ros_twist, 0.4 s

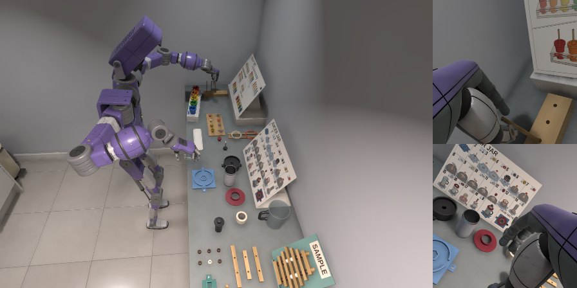R 292 -390 1192, 0 1 -100, 100 0 0, 56, tips 15 11 124, 24 82 125, 6 82 126, -10 40 66. L 524 557 989, 5 7 -100, -59 -80 -9, 8, tips 15 -31 124, 15 -63 126, 7 -44 75, -10 -40 66. Base. Camera 310 -1147 2070, 10 69 -72, 99 -10 4

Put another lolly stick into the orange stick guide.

right_twist: {linear: {x: 0.000, y: 0.000, z: 0.000}, angular: {x: 0.00, y: 0.00, z: 0.00}}
right_gripper: {position: 0.056}
right_thumb: {thumb_x: 0.000, thumb_y: 0.000, thumb_z: 0.000}
right_index: {index_x: 0.000, index_y: 0.000, index_z: 0.000}
right_middle: {middle_x: 0.000, middle_y: 0.000, middle_z: 0.000}
right_ring: {ring_x: 0.000, ring_y: 0.000, ring_z: 0.000}
left_twist: {linear: {x: -0.002, y: 0.001, z: 0.008}, angular: {x: 0.00, y: 0.00, z: 0.00}}
left_gripper: {position: 0.008}
left_thumb: {thumb_x: 0.000, thumb_y: 0.000, thumb_z: 0.000}
left_index: {index_x: 0.000, index_y: 0.000, index_z: 0.000}
left_middle: {middle_x: 0.000, middle_y: 0.000, middle_z: 0.000}
left_ring: {ring_x: 0.000, ring_y: 0.000, ring_z: 0.000}
cmd_vel: {linear: {x: 0.000, y: 0.000}, angular: {z: 0.000}}
